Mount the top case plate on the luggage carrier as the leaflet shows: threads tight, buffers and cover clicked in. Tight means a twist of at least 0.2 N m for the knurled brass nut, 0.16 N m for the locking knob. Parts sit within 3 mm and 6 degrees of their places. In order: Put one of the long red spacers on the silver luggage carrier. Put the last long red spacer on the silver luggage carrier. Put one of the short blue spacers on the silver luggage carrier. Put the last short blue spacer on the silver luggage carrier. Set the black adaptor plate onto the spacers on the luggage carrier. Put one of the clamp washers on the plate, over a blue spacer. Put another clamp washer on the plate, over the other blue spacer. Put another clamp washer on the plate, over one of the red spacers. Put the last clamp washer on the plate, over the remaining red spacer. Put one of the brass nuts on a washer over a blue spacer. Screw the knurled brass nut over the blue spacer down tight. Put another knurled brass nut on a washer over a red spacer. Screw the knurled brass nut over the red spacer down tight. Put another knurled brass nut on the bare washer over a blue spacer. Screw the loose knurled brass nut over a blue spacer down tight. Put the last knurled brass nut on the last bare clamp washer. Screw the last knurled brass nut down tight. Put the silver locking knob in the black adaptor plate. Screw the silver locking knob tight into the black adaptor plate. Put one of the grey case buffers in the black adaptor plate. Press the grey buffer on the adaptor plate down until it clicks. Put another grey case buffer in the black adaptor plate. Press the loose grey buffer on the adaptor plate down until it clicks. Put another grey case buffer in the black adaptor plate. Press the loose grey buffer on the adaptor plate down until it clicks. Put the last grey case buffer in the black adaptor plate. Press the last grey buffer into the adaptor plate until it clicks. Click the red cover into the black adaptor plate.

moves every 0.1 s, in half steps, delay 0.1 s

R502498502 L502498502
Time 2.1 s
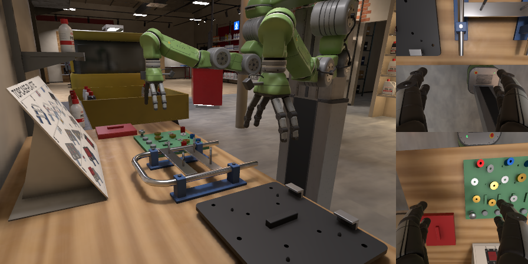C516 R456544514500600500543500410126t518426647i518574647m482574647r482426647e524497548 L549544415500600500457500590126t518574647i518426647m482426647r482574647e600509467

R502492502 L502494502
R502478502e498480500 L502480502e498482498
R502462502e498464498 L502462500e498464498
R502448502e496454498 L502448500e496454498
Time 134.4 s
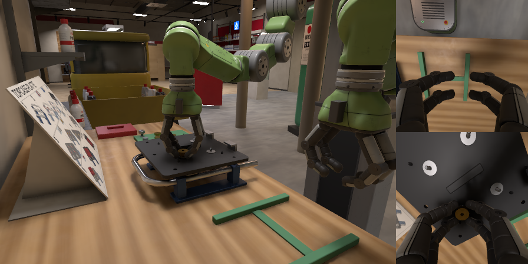C516 R492554399500600500599500512013t518486647i518515647m482514647r482486647e543503457 L561547347500600500547500412024t518520631i518480631m482480631r482520630e613509399

R502500502500378500500
R502498502500378500500
R502496502500378500500
R502498502500376502500
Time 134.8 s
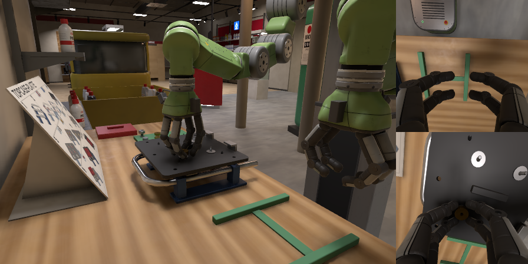C516 R492553399500600500554500584013t518486647i518515647m482514647r482486647e543500457 L561547347500600500547500412024t518520631i518480631m482480631r482520630e613509399

R502500502500376502500
R500498502500378500500
R500498504500378500500
R500498504500378500500
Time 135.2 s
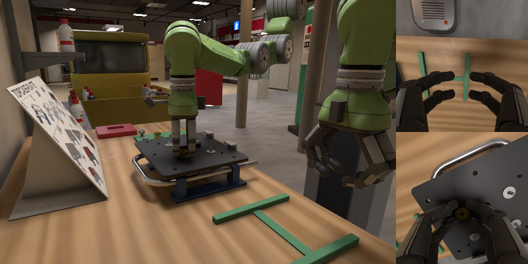C516 R492554399500600500479500598013t518486647i518515647m482514647r482486647e543498457 L561547347500600500547500412024t518520631i518480631m482480631r482520630e613509399

R502498502500378500500
R502498502500386500500
R502498504500426500500
R502498502
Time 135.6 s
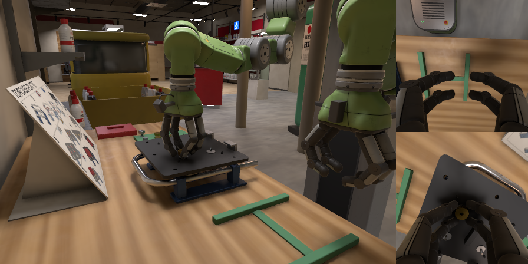C516 R492554399499600500412499547013t518486647i518515647m482514647r482486647e544494457 L561547347500600500547500412024t518520631i518480631m482480631r482520630e613509399

hold
hold
R500498502498502500500t500503500i500496500m500497500r500504500
R500498504498506500500t500505500i500494500m500495500r500506500
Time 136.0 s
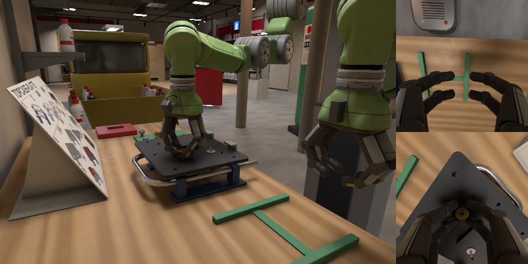C516 R492554399500600500407500536013t518486647i518515647m482514647r482486647e544494457 L561547347500600500547500412024t518520631i518480631m482480631r482520630e613509399

R502498504500510500500t500506500m500495500r500506500
R502498502500520500500t500506500i500494500m500495500r500506500
R502500502500558500500t500500499i500494500m500495500r500506500
R502500504500598500500t500501499i500498499m500497499r500502499
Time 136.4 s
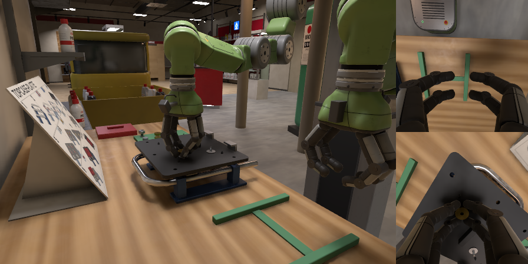C516 R492554399500600500410500543003t518491647i518510647m482509647r482492647e544494457 L561547347500600500547500412024t518520631i518480631m482480631r482520630e613509399

R502498502500618500500t500507497i500491496m500492496r500509496
R500498502500622500500t500514495i500486492m500485492r500515492
R502498502500622500500t500516493i500481490m500480490r500520489
R502498504500622500500
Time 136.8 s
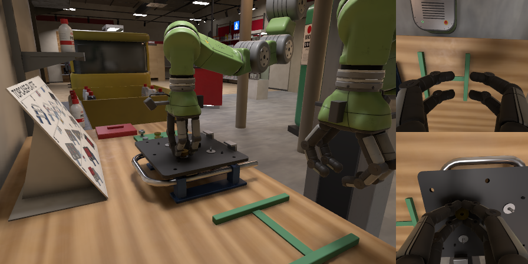C516 R492554399500600500466500594000t519494646i518506646m482507646r482495646e543497457 L561547347500600500547500412024t518520631i518480631m482480631r482520630e613509399

R502498504500622500500
R502496502500622500500
R500498502500622500500
R502498504500624502500
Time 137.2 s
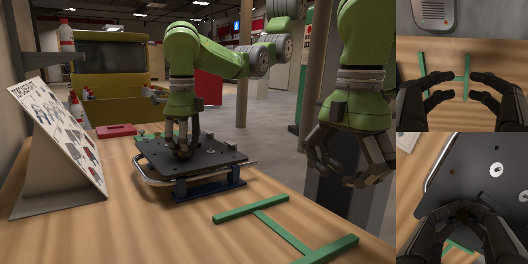C516 R492554399500600500551500586000t519495646i518505646m482506646r482496646e543501457 L561547347500600500547500412024t518520631i518480631m482480631r482520630e613509399

R502496504500624502500
R502498504500622500500
R500496502498622500500
R500496502500622500500
